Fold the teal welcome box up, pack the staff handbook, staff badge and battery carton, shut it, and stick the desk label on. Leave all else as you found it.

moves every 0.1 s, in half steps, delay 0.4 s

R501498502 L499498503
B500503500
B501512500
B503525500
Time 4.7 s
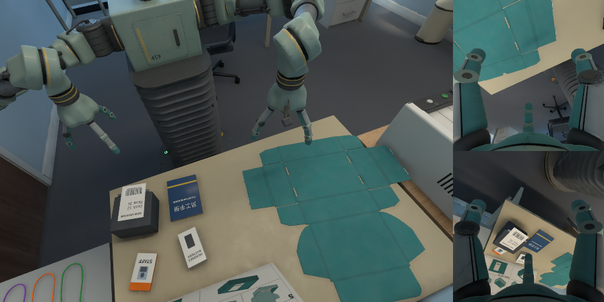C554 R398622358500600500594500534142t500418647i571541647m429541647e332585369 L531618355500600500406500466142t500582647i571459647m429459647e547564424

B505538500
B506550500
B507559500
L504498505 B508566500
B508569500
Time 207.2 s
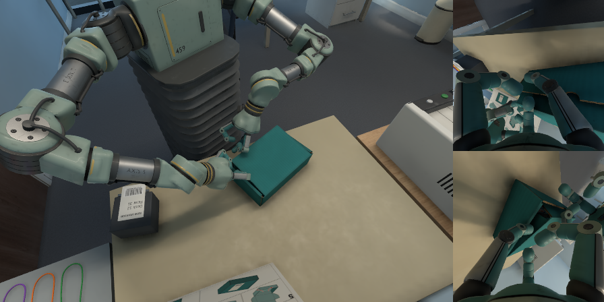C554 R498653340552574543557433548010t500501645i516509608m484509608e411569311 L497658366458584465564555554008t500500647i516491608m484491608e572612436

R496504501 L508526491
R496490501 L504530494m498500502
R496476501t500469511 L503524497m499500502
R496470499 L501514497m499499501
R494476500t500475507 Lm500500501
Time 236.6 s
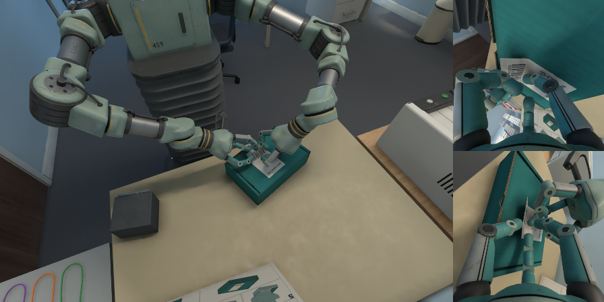C554 R510648356583555507539453421024t500480646i517510647m483510647e407572343 L522654354446584498584554501011t500497644i516491608m483491609e575597422

Rt500496500i504502500m497502500
Rm497502500 L499508504t500514507
Lt500515508
hold
Lt500516508
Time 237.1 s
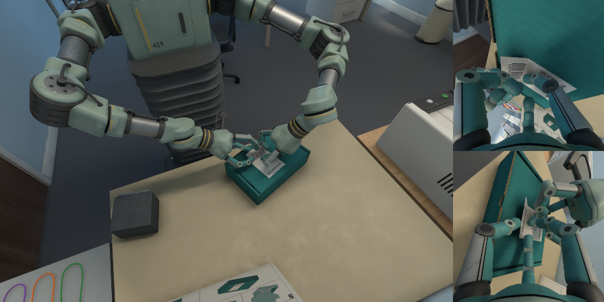C554 R511648356583555507539453421030t500477646i520511647m480511647e407572343 L522654354446584498584554501011t500497644i516491608m483491609e575597422

Lt500517508
hold
Lt500518508
hold
Lt500518508
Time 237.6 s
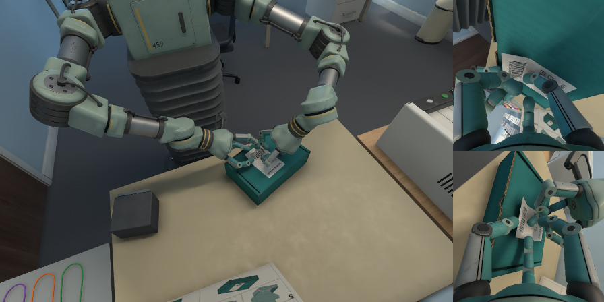C554 R510648356583555507539453421037t500473646i523513647m477513647e407572343 L522654354446584498584554501010t500498646i516491608m483491609e575597422

Lt500519508
hold
Lt500520509
R495496504
R494496506
R490496508 Lt500520508
R490496508
R490494508 Lt500521508
R490494508e500488500
Re504488501
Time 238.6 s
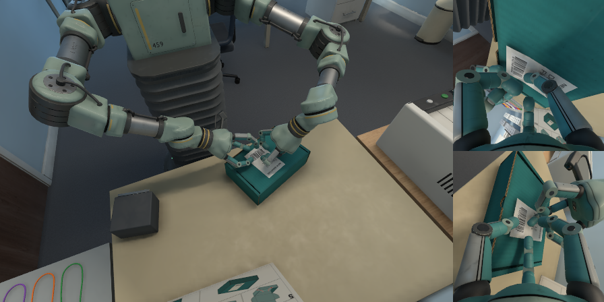C554 R510648357583555507539453421037t500473646i523513647m477513647e407572343 L521654354446584498584554501010t500499647i516491608m483491609e575597422

Lt500521508
Lt500521508
hold
hold
Lt500522508
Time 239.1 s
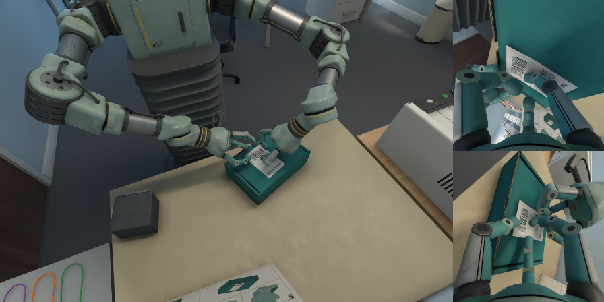C554 R508647358583555507539452421037t500473646i523513647m477513647e407570343 L521653354446584498584554501010t500499647i516491608m483491609e575597422

hold
hold
R501498502
Lt500522508
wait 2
R474480498 L501508504501498497500
R447460495 L499504504501496497500
R427444483497496497500
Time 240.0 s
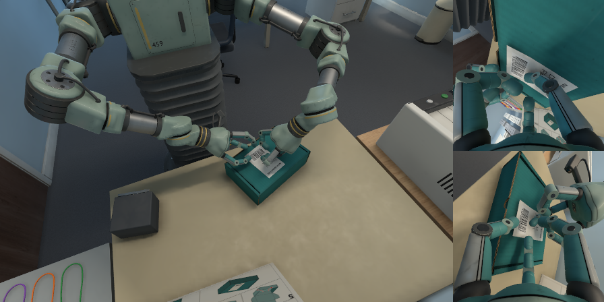C554 R508648358583555507539453421037t500473646i523513647m477513647e407569343 L521653354446584498584554501009t500500646i516491608m483491609e575597421

R420442470493490492500
R423448461487480479500 L498508511501492497500
R424456452481472470500t500496500i503502500m497502500 L492508520501488497500t500519508
R429466446478470467500t500488500i510506500m489506500 L488510525503482497500
R433476440477472470500t500481500i517510500m483510500 L481510532504480499500t500517507
